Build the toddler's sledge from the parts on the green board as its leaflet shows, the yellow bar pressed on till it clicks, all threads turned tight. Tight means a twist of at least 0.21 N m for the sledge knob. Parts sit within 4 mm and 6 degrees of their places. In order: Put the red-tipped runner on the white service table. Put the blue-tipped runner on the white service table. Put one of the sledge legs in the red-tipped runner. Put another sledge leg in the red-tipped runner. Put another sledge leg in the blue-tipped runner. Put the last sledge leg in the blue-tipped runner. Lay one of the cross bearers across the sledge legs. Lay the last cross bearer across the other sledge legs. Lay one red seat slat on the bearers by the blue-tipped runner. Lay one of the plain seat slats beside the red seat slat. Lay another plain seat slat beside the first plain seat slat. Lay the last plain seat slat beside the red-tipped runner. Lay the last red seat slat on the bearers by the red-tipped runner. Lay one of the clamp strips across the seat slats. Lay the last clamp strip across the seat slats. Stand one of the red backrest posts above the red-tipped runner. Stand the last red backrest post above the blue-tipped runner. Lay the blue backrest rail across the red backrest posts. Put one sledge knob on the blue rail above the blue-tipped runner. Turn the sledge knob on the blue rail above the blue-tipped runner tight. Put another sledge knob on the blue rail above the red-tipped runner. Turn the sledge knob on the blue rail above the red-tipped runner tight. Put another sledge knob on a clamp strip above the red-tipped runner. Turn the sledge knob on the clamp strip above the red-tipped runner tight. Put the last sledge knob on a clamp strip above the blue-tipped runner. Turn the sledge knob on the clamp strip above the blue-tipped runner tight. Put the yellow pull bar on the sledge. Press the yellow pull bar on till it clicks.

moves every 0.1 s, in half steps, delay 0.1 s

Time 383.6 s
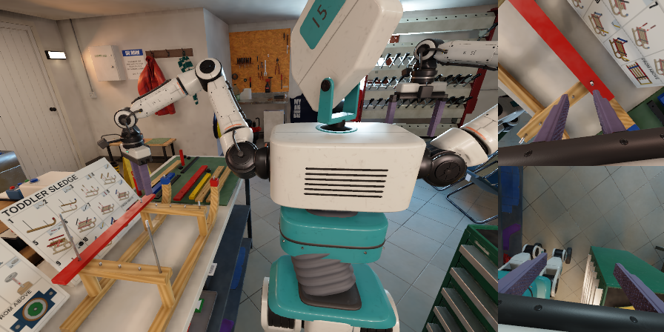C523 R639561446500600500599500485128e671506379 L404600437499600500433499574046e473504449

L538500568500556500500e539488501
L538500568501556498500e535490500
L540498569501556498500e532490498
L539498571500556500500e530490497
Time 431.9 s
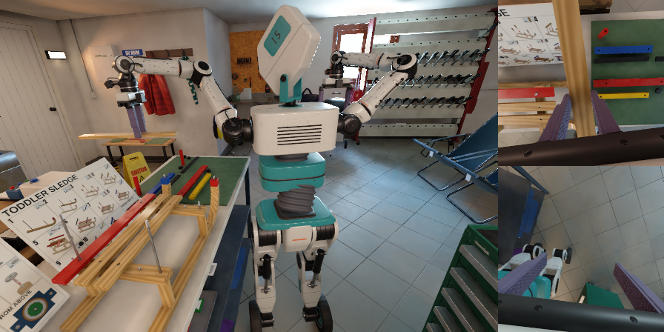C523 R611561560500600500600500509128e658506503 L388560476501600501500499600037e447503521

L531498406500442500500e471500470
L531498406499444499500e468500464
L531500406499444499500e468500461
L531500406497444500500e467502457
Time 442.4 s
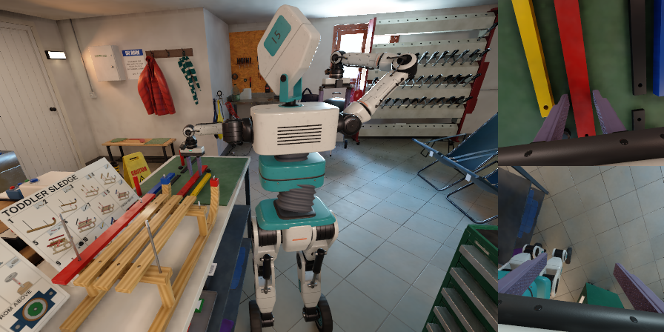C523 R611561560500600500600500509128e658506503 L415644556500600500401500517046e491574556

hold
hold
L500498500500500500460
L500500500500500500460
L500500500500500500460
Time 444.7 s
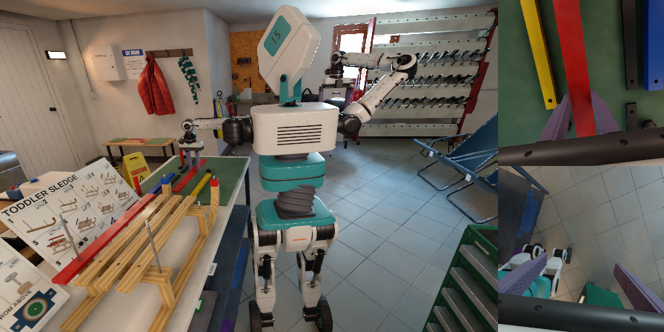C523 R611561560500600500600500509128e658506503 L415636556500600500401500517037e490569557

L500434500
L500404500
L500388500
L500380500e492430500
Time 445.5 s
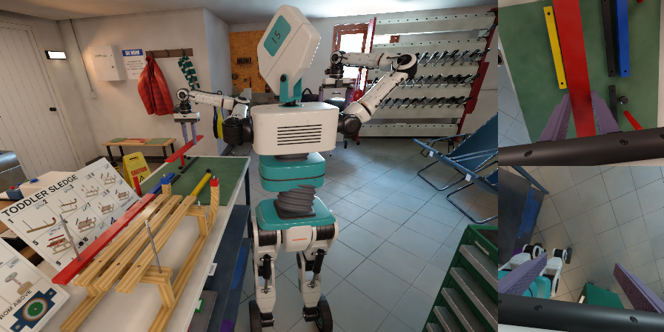C523 R611561560500600500600500509128e658506503 L415592556500600500401500516037e488546556

L480386474500482500500e476394464
L462406456500468500500e464402460
L447430437500454500500e451422458
L439462429500446500500e444448465
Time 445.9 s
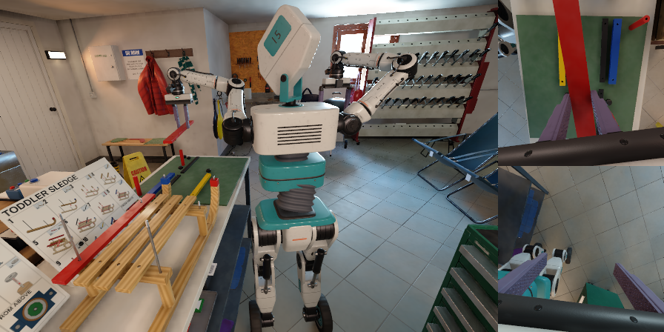C523 R611561560500600500600500509128e658506503 L409569548500600500400500496037e482524549

L439486426499444501500e441476480
L440498424499444501500e439494487
L441500423500446503500
L448500422499446501500
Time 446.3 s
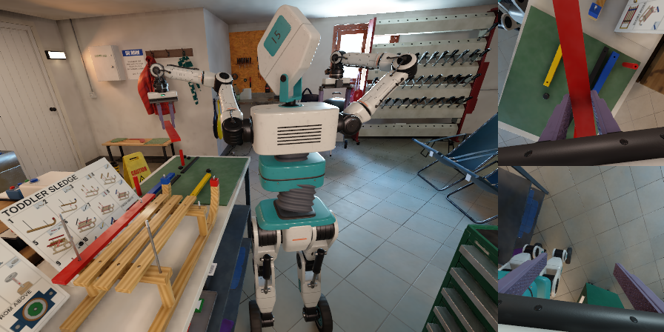C523 R611561560500600500600500509128e658506503 L393566529500600500414500449037e465516542

L457500419499444501500
L467500418499444501500e451498478
L474500416500444500500
L483498414500444500500
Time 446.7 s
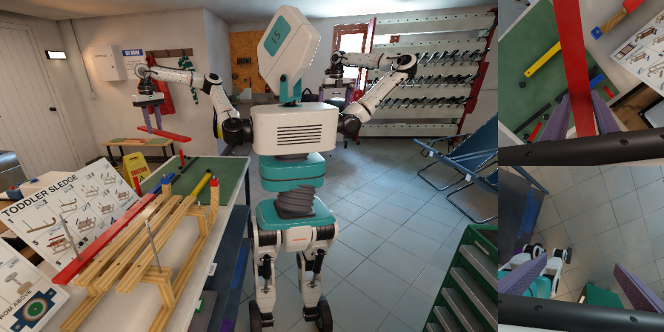C523 R611561560500600500600500509128e658507503 L386566513500600500439500421037e456517539

L490498412499444501500
L492500412497444500500e462500476
L497500414499444499500e461496471
L502498414500444500500e461500471
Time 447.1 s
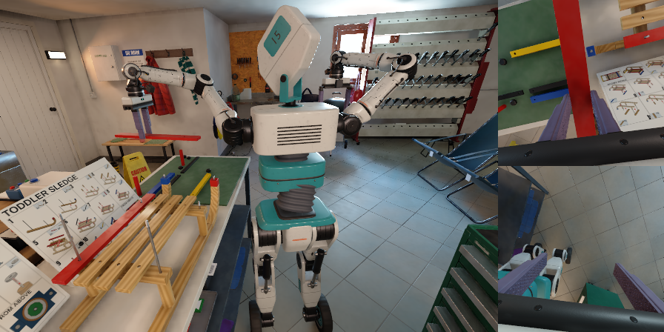C523 R611561560500600500600500509128e658507503 L383566494500600500479500402037e446517534

L508500414500444500500e465502473
L518500415499446499500e468504473
L525498417497446500500e469504474
L532498421499444499500e472504474
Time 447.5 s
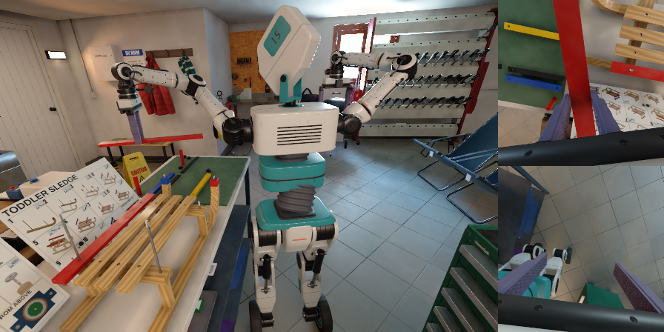C523 R611561560500600500600500509128e658507503 L386566474500600500523501403037e438517527

L538500421499444499500e472502471
L540500421499444499500
L540500424500446500500
L536500437500454500500
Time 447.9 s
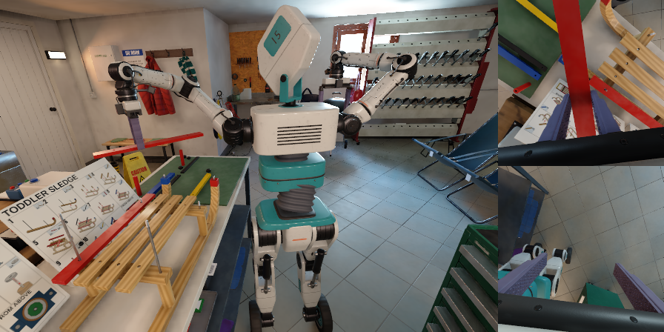C523 R611561560500600500600500509128e658506503 L394566457500600500562500422037e431517521

L527498451499466499500
L516498473499482499500
hold
hold
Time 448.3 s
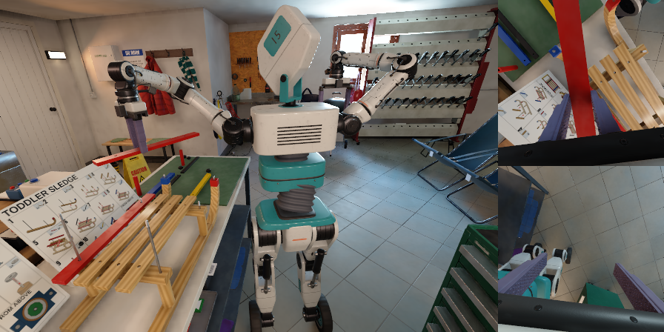C523 R611561560500600500600500509128e658506503 L399566448500600500578501437037e426518515

hold
B499500501
B499500508
B500500520
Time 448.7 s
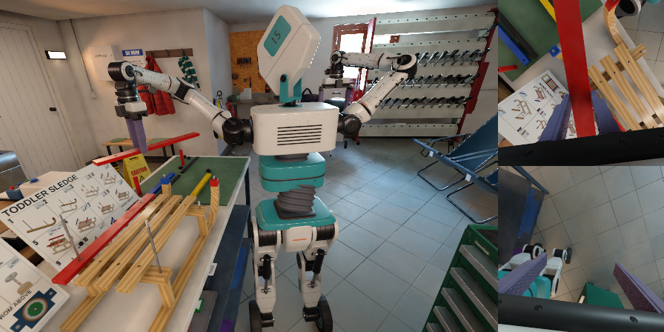C523 R611561560500600500600500510128e658506503 L399566447500600500578500437037e426519515

L499500499 B500500534
R499500501 B500500547
L500500497502498499500 B500500557
R497500500 B500500564
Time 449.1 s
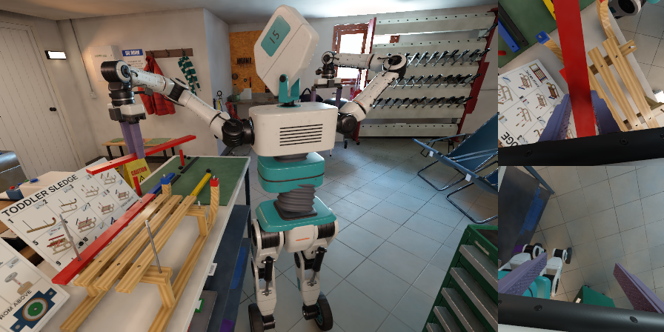C523 R600561567500600500598500521128e655506514 L403566430500600500585500447037e423519503

L502500499 B500500569
B500500571
B500500569
B500500564
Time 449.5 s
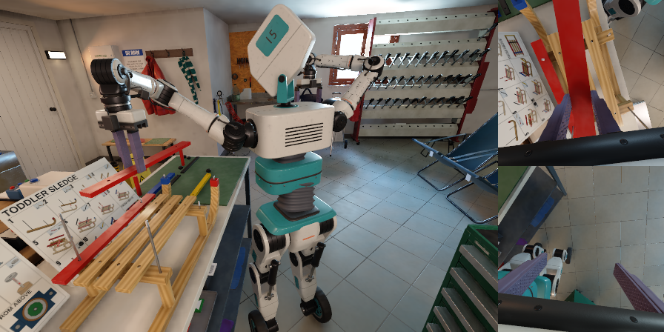C523 R578561577500600500591500542128e643506536 L416566401500600500594500467037e419518476

B500500557
B500500547
B500500535
R502500501 L499498502 B500500521
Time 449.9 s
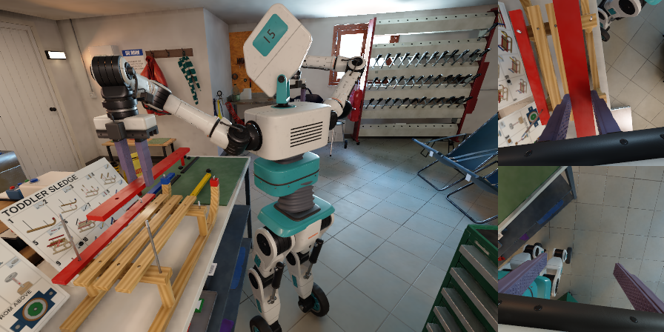C523 R560561581500600500583500556128e630506553 L429566381500600501599500483037e420518454

B500500508
R502500501 L499498502
hold
L500500500500502500500
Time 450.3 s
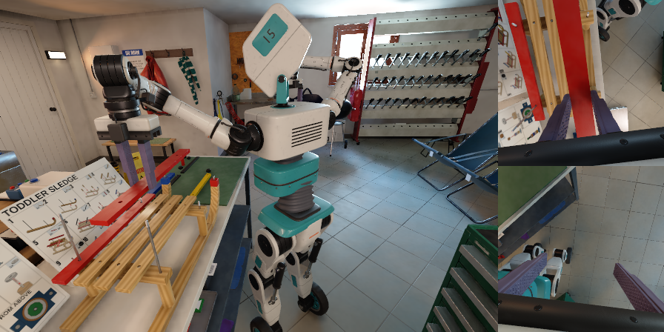C523 R558561582500600500581500558128e627506556 L431566378500600500599500485037e421519450

Le503494503
hold
hold
hold
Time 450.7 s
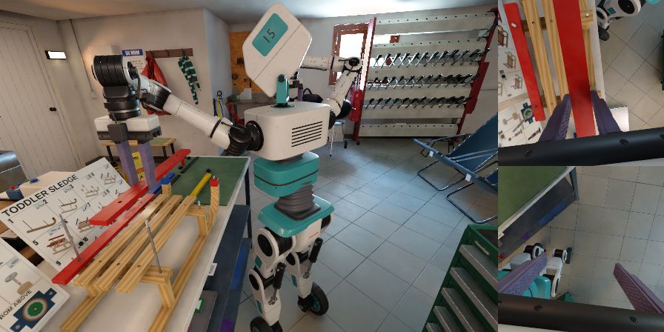C523 R558561582500600500581500558128e628506556 L431566378500600500599500485037e421518450

L529510499
L555520497
L552520495
L536520497
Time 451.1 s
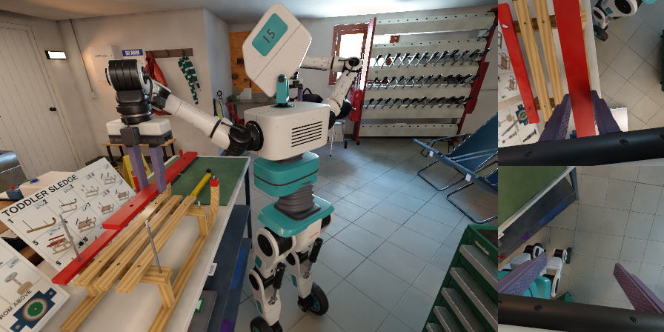C523 R558561582500600500581500558128e628506556 L439569378499600500599501485037e422518449

L523522500
L513520501
L506512500
hold
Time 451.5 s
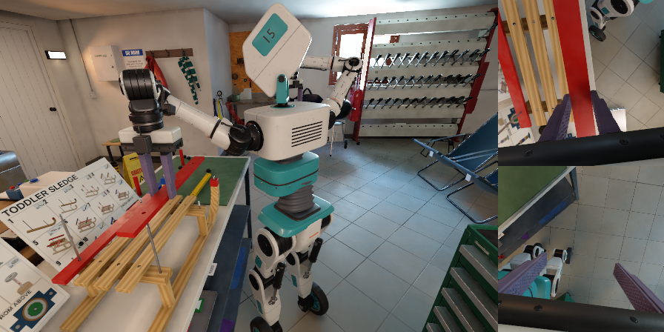C523 R558561582500600500581500558128e628506556 L443573378500600500599500485037e421518448

hold
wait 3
L498498500
hold
hold
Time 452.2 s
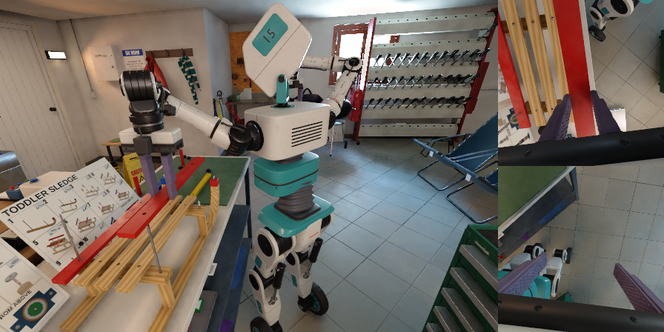C523 R558561582500600500581500558128e628506556 L443573377500600500599500485037e421519448

hold
L500500502
L500502502
L500504502
L500506502
L500506500
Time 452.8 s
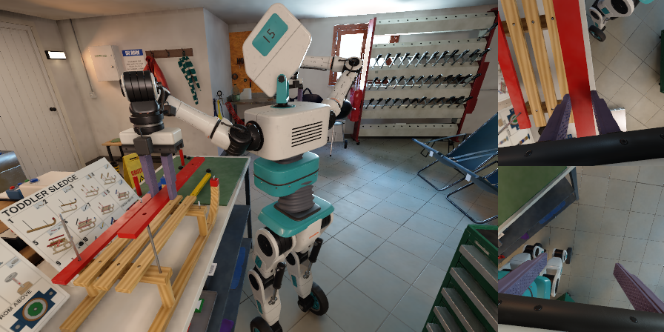C523 R558561582500600500581500558128e628506556 L443574378500600500599500485037e421519449

L500506500
L500508500
L500508500e502496501
hold
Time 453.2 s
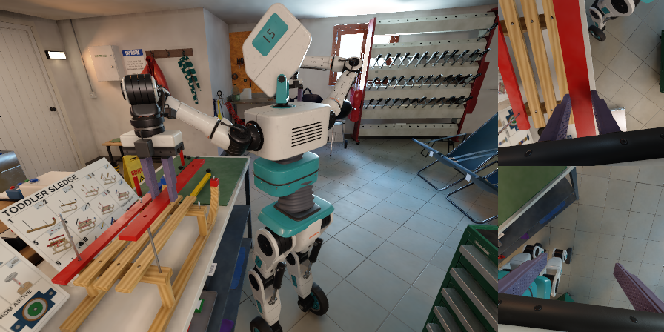C523 R558561582500600500581500558128e628506556 L443576378500600500599500485037e421519449

hold
L502500500
hold
L500500500
L500502500
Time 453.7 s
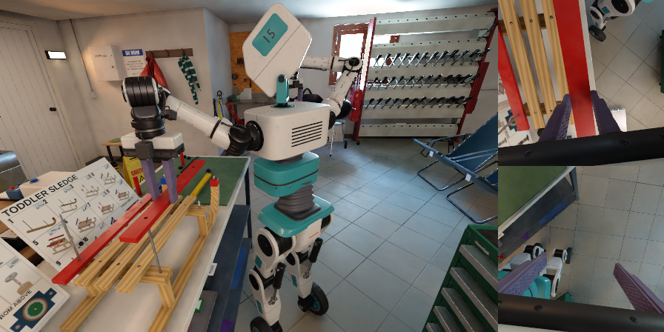C523 R558561582500600500581500558128e628506556 L443576378500600500599500485037e421519449

L500506500
L500508500
L500508500
L500508502
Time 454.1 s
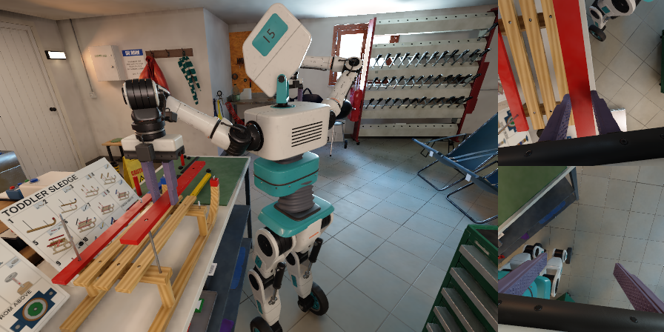C523 R558561582500600500581500558128e628506556 L443578378500600500599500485037e421519449

L500508502
L500508500
L500508500
L500506500
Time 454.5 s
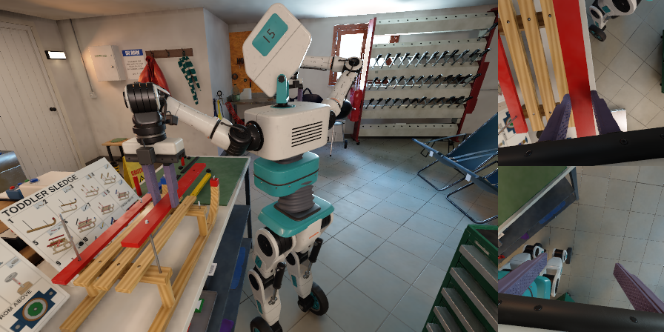C523 R558561582500600500581500558128e628506556 L443580378500600500599500485037e420520449

hold
hold
hold
L500528500
L500556500
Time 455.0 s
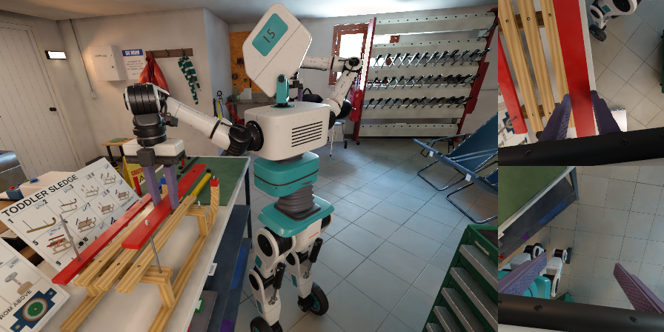C523 R558561582500600500581500558128e628506556 L443581378500600500599500485037e420520449

L500566500e494512500
L500566500e496508499
L500564502
L500558502
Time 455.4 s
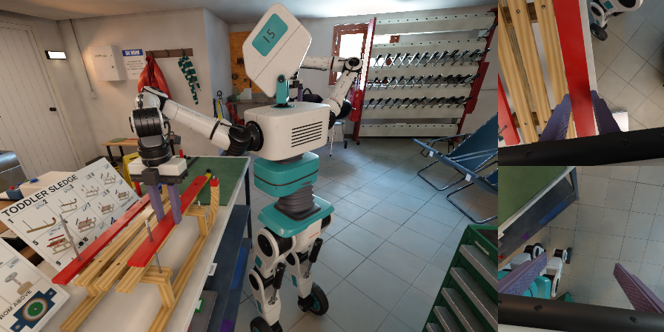C523 R558561582500600500581500558128e628506556 L443595378500600500599500484037e419523449

L500544500
L500528500
L500514502
hold
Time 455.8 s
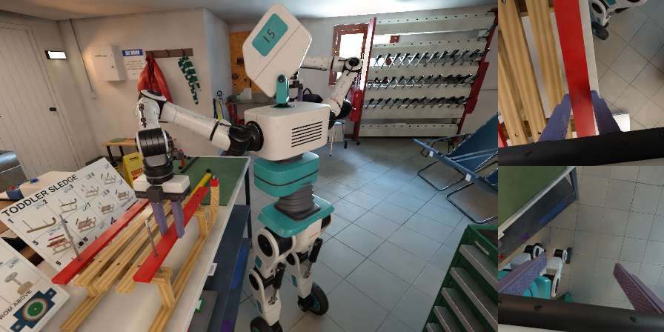C523 R558561582500600500581500558128e628506556 L443605378500600500599500484037e417525447

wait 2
L500500500
hold
L500504500
L500508500
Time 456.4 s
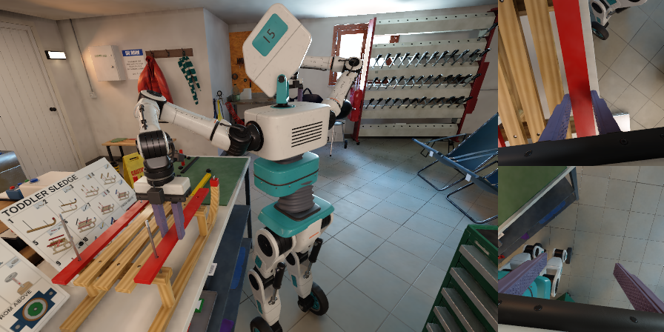C523 R558561582500600500581500558128e628506556 L443606378500600500599500484037e417525447

L502510500
L502510500
L500506500
hold
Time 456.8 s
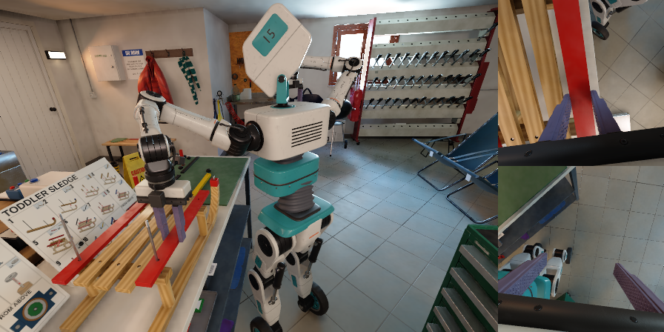C523 R558561582500600500581500558128e628506556 L444608378500600500599500485037e417526447

L500500500
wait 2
L500502500
L500506500
L500508502
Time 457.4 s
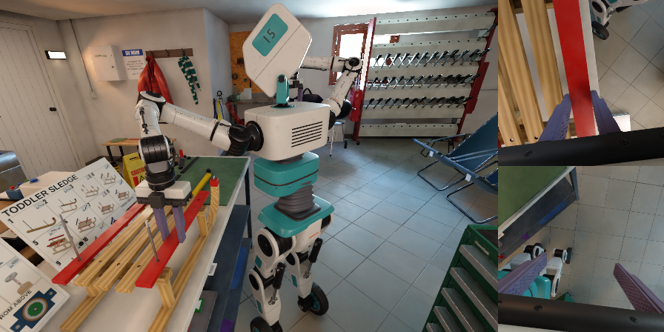C523 R558561582500600500581500558128e628506556 L443609378500600500599500485037e417526446

L500508502
L500508500
L500510500
L500510500
